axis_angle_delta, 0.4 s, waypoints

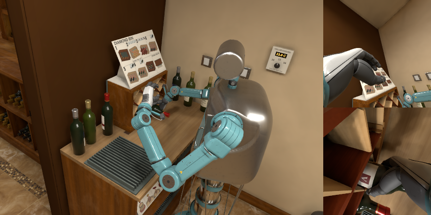R 478 -447 107, 78 55 -28, -13 -31 -94, 59, tips 15 11 126, 20 86 125, 4 82 125. L 377 -69 463, -21 -94 -27, -36 33 -87, 29, tips 15 -25 125, 21 -69 126, 4 -69 125. Base. Camera 171 1024 1053, 13 -84 -52, -97 -21 10

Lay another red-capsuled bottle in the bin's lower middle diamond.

right position: 0.3 -0.2 0.3; rotation: -0.66 -0.29 -0.70 0.9; gripper: 4.4; thumb: -0.2 3.0 -0.4; index: 0.0 -3.1 -0.5; middle: 0.0 -1.6 -0.4
left position: -0.2 0.1 0.1; rotation: 0.54 -0.82 -0.20 0.4; gripper: 3.0; thumb: 0.0 0.0 0.0; index: -0.1 0.0 0.0; middle: 0.0 0.1 -0.1
base: 0.0 0.1 0.0
